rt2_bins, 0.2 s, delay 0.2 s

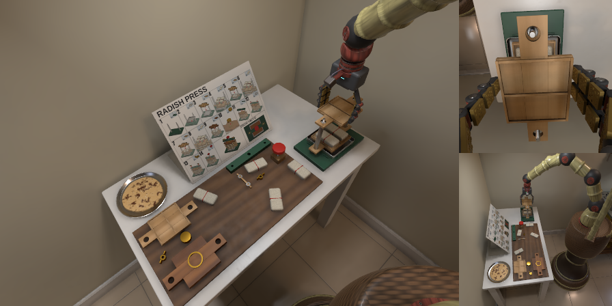R 689 16 195, 4 -4 -100, 80 60 1, 101. Camera 47 335 801, 62 6 -78, -1 -100 -8

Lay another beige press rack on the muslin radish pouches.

0 128 129 123 128 128 128 85
